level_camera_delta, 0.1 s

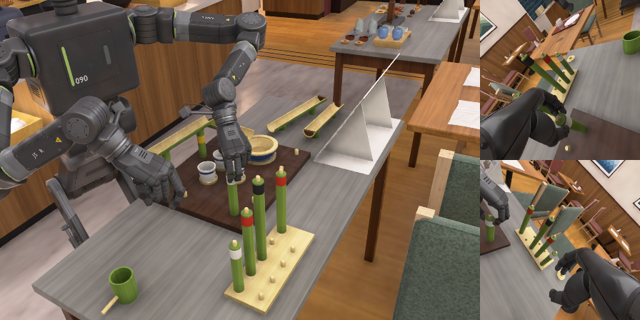R -199 531 688, 0 100 0, 99 0 -13, 37, tips 15 21 125, 24 73 126, 6 73 125, -10 40 66, -21 39 60. L -65 646 932, -1 100 -1, -34 1 94, 18, tips 15 -28 124, 24 -62 125, 6 -61 125, -10 -42 56, -22 -42 51. Base. Camera 801, -3 54 84, 100 6 0

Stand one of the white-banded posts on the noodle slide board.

R500500500500500500501t500500500i500500500m500500500r500500500l500500500 L501501500500500500485t501485496i499508498m500506498r500499500l500500500 B500500500
